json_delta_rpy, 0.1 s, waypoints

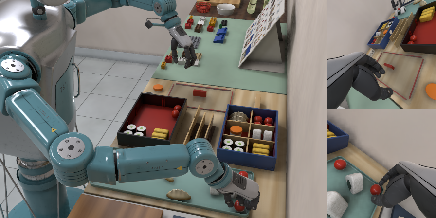R 696 -372 828, 2 21 -98, 99 -14 -1, 18, tips 15 24 124, 15 70 125, 7 44 74. L 529 259 911, 0 0 -100, -77 64 0, 40, tips 15 -20 124, 21 -74 125, 4 -74 125. Base. Camera 550 -1079 1590, -6 83 -55, 100 6 -1

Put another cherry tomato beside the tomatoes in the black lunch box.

{"right": {"position": {"x": 0.0, "y": 0.0, "z": 0.2}, "rotation": {"roll": 0.2, "pitch": -0.4, "yaw": 0.5}, "grip": 0.08, "thumb": {"thumb_x": 0.0, "thumb_y": 5.9, "thumb_z": 0.0}, "index": {"index_x": 0.0, "index_y": -6.5, "index_z": 0.1}, "middle": {"middle_x": 0.0, "middle_y": 0.0, "middle_z": -0.1}}, "left": {"position": {"x": 0.1, "y": 0.1, "z": -0.1}, "rotation": {"roll": 0.0, "pitch": 0.0, "yaw": 0.2}, "thumb": {"thumb_x": 0.1, "thumb_y": 1.0, "thumb_z": 0.1}, "index": {"index_x": 0.0, "index_y": 0.2, "index_z": 0.0}, "middle": {"middle_x": 0.0, "middle_y": 0.6, "middle_z": -0.1}}, "base": {"forward": -0.1, "left": -0.1, "turn_left": 0.0}}
